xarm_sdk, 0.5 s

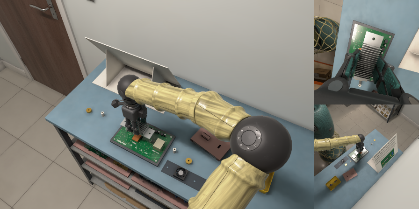R 674 -75 107, 0 -1 -100, 95 -30 0, 43. Base. Camera 129 -306 997, 59 15 -79, 22 -98 -3
arm.set_servo_cartesian([674.2, -74.9, 106.6, 179.9, 0.5, 72.7])
arm.set_gripper_position(330)
base.move(0.0, 0.0, 0.0)

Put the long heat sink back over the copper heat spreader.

arm.set_servo_cartesian([674.9, -74.5, 99.4, 179.9, 0.5, 72.2])
arm.set_gripper_position(286)
